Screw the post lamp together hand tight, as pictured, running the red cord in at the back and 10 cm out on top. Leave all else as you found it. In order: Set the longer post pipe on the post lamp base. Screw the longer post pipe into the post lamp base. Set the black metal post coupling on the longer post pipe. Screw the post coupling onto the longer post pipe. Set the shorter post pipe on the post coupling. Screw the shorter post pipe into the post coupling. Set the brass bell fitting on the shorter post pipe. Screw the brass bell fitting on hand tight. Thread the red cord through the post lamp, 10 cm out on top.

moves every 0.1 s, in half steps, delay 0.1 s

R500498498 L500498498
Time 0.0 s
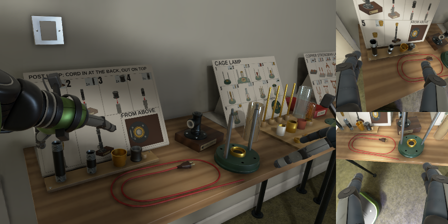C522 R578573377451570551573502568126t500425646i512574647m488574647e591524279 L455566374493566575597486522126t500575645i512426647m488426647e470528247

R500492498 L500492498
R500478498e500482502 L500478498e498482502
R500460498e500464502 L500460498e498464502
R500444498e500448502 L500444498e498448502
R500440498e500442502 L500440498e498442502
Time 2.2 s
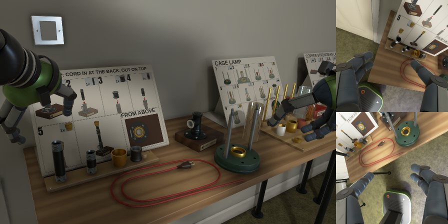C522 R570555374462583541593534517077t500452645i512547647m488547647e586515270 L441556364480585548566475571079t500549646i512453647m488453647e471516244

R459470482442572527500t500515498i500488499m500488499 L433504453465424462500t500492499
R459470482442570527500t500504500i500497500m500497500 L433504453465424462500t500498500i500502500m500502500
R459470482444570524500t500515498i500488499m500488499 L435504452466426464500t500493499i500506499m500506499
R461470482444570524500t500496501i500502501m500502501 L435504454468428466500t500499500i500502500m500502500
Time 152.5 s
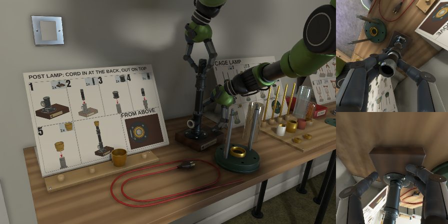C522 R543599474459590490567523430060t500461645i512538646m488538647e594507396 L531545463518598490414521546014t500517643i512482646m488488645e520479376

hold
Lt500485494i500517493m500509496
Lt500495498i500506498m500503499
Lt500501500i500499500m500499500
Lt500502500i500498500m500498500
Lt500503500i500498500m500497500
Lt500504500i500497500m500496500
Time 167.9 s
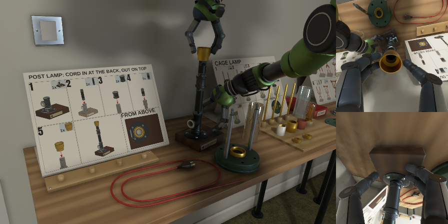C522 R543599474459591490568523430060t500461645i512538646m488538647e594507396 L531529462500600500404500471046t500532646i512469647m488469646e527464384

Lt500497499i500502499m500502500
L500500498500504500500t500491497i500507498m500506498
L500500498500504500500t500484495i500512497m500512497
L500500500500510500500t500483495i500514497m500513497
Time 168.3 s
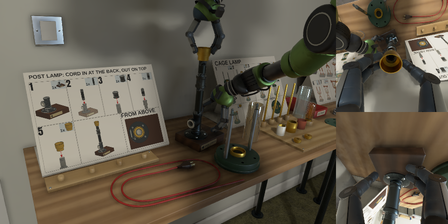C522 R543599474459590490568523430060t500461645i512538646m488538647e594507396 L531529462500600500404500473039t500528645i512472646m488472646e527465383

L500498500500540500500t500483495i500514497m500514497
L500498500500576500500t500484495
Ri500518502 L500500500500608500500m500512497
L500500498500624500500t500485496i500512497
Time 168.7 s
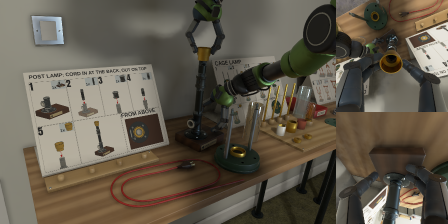C522 R543599474459591490568523430060t500461645i512538646m488538647e594507396 L531529462500600500400500496037t500527645i512472646m488473646e527470381

L500500498500632502500t500486496m500511497
L500500498500636502500i500511498m500510498
L500500498502636502500t500487497
L500500498502636500500
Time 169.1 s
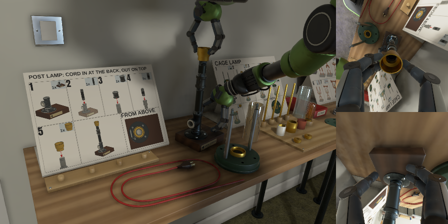C522 R543599474459591490568523430060t500461645i512538647m488538647e594507396 L531529462500600499422501562037t500527645i512472646m488473646e524484370

L500500498502636500500
L500500498502630500500t500488497i500509498m500509498
L498500500502596500500m500508498
L498500500502556500500t500489497i500508498m500507498
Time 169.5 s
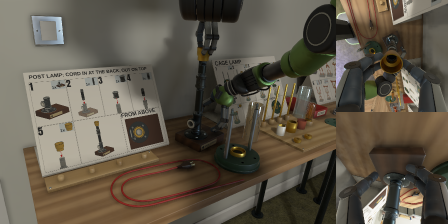C522 R543599474459591490568523430060t500461645i512538647m488538647e594507396 L531529462499600499481501598038t500528645i512473647m488473646e519492363

Li500507498
Lt500490498
Ri500518501
L498500498500502498500t500489497i500508498
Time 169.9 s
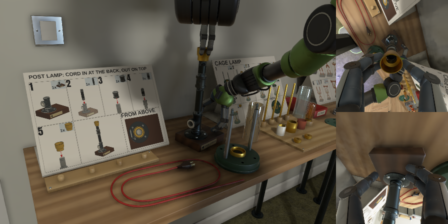C522 R543599474459591490568523430059t500461645i512538647m488538647e594507396 L531529462499600500498500600038t500528645i512473647m488473646e517494362

hold
hold
hold
L500500498500496500500t500492498i500506499m500506499
L500500498500486500500t500497500i500502500m500502500
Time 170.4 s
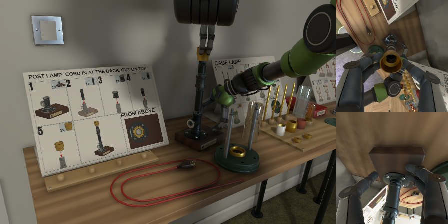C522 R543599474459591490568523430060t500461645i512538647m488538647e594507396 L531529462500600500499500600038t500528645i512473647m488473646e517494362

L500500498500452500500t500501500i500499500m500499500
L500500498500416500500t500502500i500498500m500498500
L500500498500388500500t500503500i500496500m500497500
L500500500500374500500t500503500i500496500m500496500
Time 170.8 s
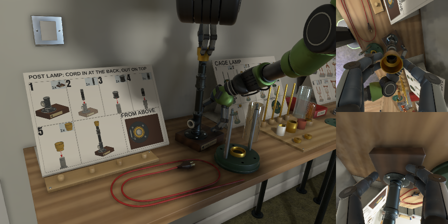C522 R543599474459591490568523430060t500461645i512538647m488538647e594507396 L531529462500600500479500598041t500530645i512472647m488471646e518493363

L500498500500368502500m500497500
L498498502500366502500
L500498502500364502500i500499500
L498498502500364502500t500501500i500499500
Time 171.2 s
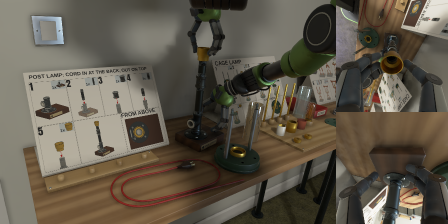C522 R543599474459591490568523430060t500461645i512538647m488538647e594507396 L531529462501600499422501562047t500533645i512468647m488468646e523486369

L498496500500366502500m500499500
L498496498501372504500
L495496497501406504500
hold
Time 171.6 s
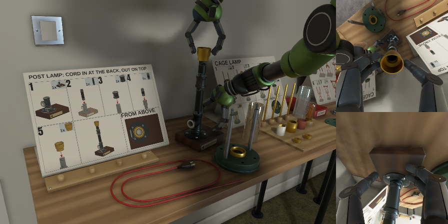C522 R543599474459591490568523430060t500461645i512538647m488538647e594507396 L532529462501600500400501495049t500534645i512467647m488467646e526471380

hold
hold
hold
hold
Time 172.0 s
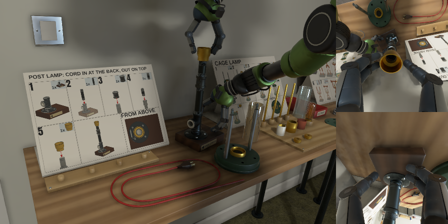C522 R543599474459591490568523430060t500461645i512538647m488538647e594507396 L531529462500600500404500472049t500534645i512467647m488467646e527464384

Lt500496500i500504500m500504500
L500500500500502500500t500495500i500505500m500505500
Li500505500
L500500500500504500500t500499500i500501500m500501500
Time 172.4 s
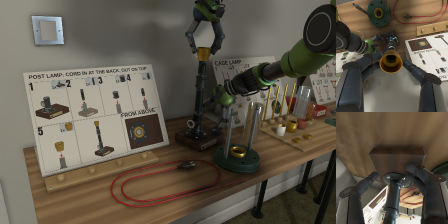C522 R543599474459591490568523430060t500461645i512538647m488538647e594507396 L531529462500600500404500472042t500530645i512471647m488470646e527464384

L500500498500504500500t500494499i500505499m500505499
L500500498500512500500t500486496i500511497m500511498
L500500498500540500500t500480493i500516495m500515496
L500500500500576498500t500483494i500514496m500513496
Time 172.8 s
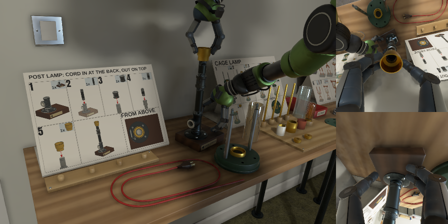C522 R543599474459591490568523430060t500461645i512538647m488538647e594507396 L531529462500600500403500476037t500527645i512473646m488472646e527465383

L500498500500606498500t500484496m500513497
L500498500500624500500t500486496i500513497m500512497
L500498498500632502500i500512497
L500498498502634502500t500487497i500511498m500511498
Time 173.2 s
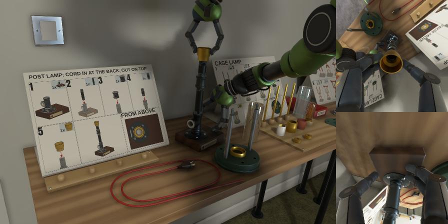C522 R543599474459591490568523430060t500461645i512538647m488538647e594507396 L531529462501600499405501530037t500527645i512473646m488473646e526477376

L498498498502636502500m500510498
L498498498502636502500t500488497i500510498
L498500498502636500500m500509498
L498500500502630500500t500489497i500509498m500508498
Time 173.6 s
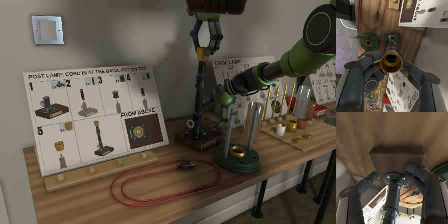C522 R543599474459591490568523430060t500461645i512538647m488538647e594507396 L531529462500600499449501586037t500528645i512473647m488473646e522489366

L498498500502596500500t500490498i500508498
Ri500517501 Lm500507498
L498498500502524500500
Lt500490498i500507498
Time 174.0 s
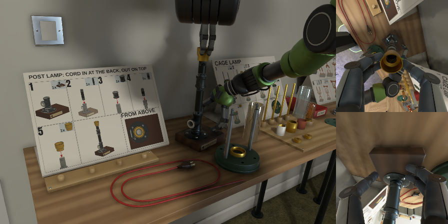C522 R543599474459591490568523430060t500461645i512538646m488538647e594507396 L532529462499600500496500600037t500528645i512473647m488473646e517494362

hold
Lt500491498
Lt500494499i500506499m500505499
L500500498500496500500t500498500i500502500m500502500
L500500498500486500500t500501500i500499500m500499500
L500500498500454500500t500502500i500498500m500498500
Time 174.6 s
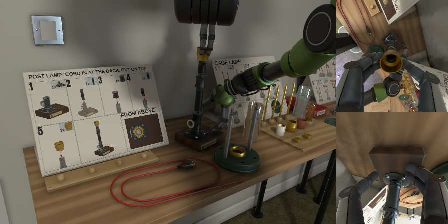C522 R543599474459591490568523430060t500461645i512538646m488538647e594507396 L531529462500600500497500600038t500528645i512472647m488472646e517494362

L500500498500418498500t500503500i500497500m500497500
L500500500500388498500t500504500i500496500m500496500
L500500500500374500500m500497500
Ri500517501 L500500500500368502500
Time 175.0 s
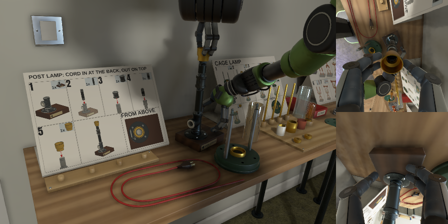C522 R543599474459591490568523430060t500461645i512538646m488538647e594507396 L531529462501600499464501593045t500532646i512470647m488469647e519492364

L500498502500366502500i500498500
L500498502500366502500t500501500
L498496500501366504500
L498498500501366504500
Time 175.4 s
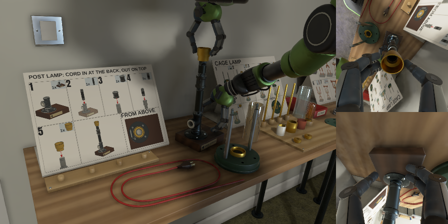C522 R543599474459591490568523430060t500461645i512538646m488538647e594507396 L532529462502600499412502547048t500533645i512467647m488468647e524483371

L498496498501372504500
L495496497500406502500
L495496497498444502500
hold
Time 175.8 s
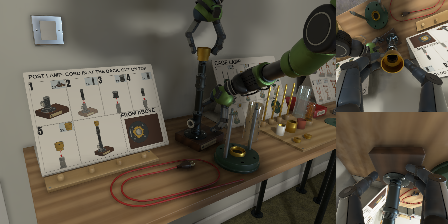C522 R543599474459591490568523430060t500461645i512538646m488538647e594507396 L532529462500600500402500482049t500534645i512467647m488468647e527467382

hold
hold
hold
hold
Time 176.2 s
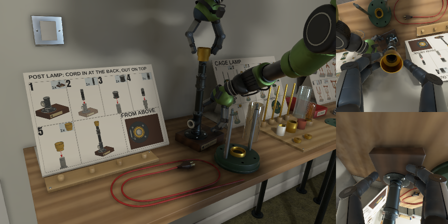C522 R543599474459591490568523430060t500461645i512538646m488538647e594507396 L531529462500600500404500471049t500534645i512467647m488468647e527462385

L500500498500502500500t500496500i500505500m500504500
L500500498500504500500t500495500m500505500
Lt500495500i500505500m500505500
L500500498500504500500t500497499i500503499
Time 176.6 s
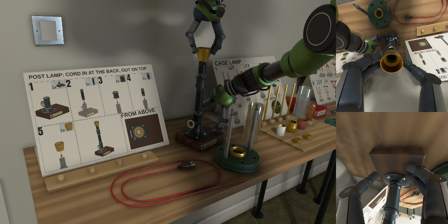C522 R543599474459591490568523430060t500461645i512538646m488538647e594507396 L531529462500600500404500472042t500530646i512471647m488471647e527462384

L500500498502504500500t500490497i500508498m500507498
L500500500502510500500t500483495i500513497m500512497
L500498500500540498500t500483495i500514497m500513497
L498498500500576498500
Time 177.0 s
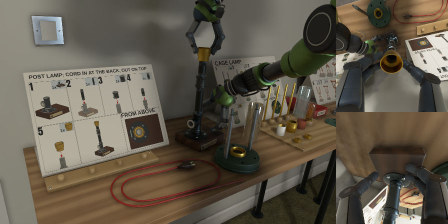C522 R543599474459591490568523430060t500461645i512538646m488538647e594507396 L531529462500600500403500476037t500528645i512472646m488474646e527464384

L500498500500608500500t500485496m500511497
L498498498502624500500t500486496i500511497m500509497
L500498498502632502500t500487497m500508498
L498498498502634502500t500488497i500510497
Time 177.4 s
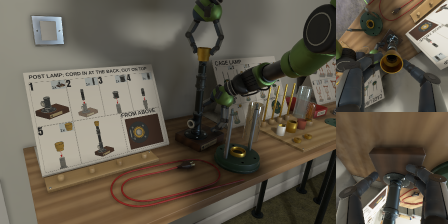C522 R543599474459591490568523430060t500461645i512538646m488538647e594507396 L531529462501600499405501530037t500528645i512473647m488474646e526477376

L498498498502636502500t500489498i500509498
Ri500517502 L498498498502636502500m500507498
L498498498502636502500
L498498500502630502500t500490498
